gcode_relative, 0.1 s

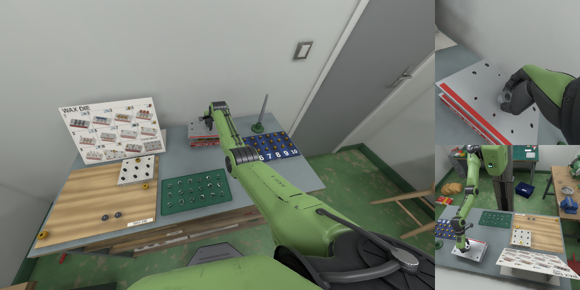R 751 -60 96, 2 3 -100, 99 16 3, 24, tips 13 27 124, 23 66 125, 5 66 125, -10 43 55. Base. Camera 128 -12 674, 63 -10 -77, -15 -99 0

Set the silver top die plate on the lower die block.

G91 G1 X0.0 Y-0.1 Z-1.0 A0.0 B0.0 C0.0 S9.2
